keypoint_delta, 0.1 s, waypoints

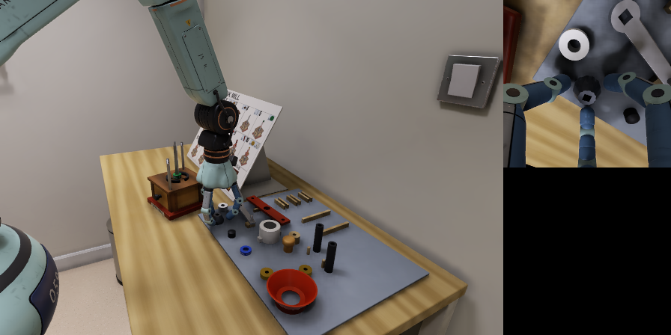R -75 401 647, -1 100 -1, 62 0 -78, 41, tips 0 -28 146, 25 14 147, -24 14 147. Base. Camera 428, 1 39 92, 100 -3 0

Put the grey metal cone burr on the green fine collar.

R500506500497500504503500497t500500500i500500499m500500500 B500500500
